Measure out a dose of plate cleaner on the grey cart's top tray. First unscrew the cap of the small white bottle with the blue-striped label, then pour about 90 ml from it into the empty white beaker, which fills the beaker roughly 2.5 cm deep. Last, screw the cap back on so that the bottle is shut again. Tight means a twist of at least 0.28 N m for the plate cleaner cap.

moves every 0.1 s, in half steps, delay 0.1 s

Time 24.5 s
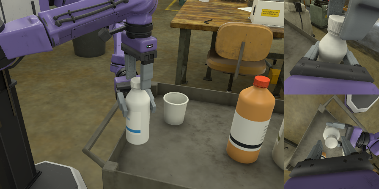C529 R497583410500600500444500583063e423545375 L499603405528526407404500472072e469569536

R499500502500500500460
R499498502500500500460
R499498502500500500460
R499498502500500500490
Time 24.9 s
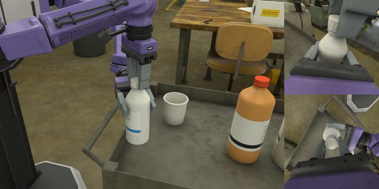C529 R497584410500600500444500583039e423545375 L498603405527525407404500472072e469569536

R499498502500500500490
R499500502500500500490
hold
hold
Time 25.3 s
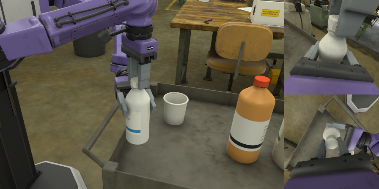C529 R497584410500600500444500583039e423545375 L499602405528525407404500472072e469569536

hold
hold
hold
R497498501
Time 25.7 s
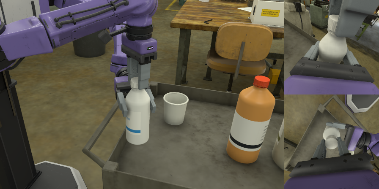C529 R497584411500600499444501583039e423545375 L499603405528525407404500471072e469569536

hold
hold
hold
R499498502500478500500
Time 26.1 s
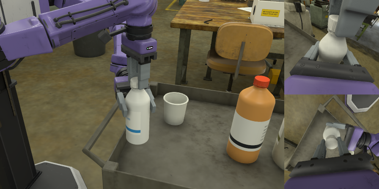C529 R497584410500600499444501583039e423545375 L498602405528525407404500471072e469569536

R499498502500452500500
R499498502500416500500
R497498501500386500500
R497498501500370500500
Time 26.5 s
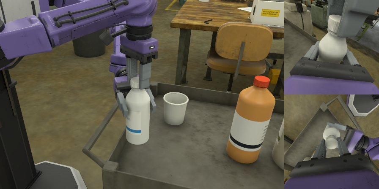C529 R497584411500600499429501571039e423544374 L499602405529525408405500470072e469569536

R499498502500362500500
R499498502502362501500
R499498502502362501500
R499498502502362501500
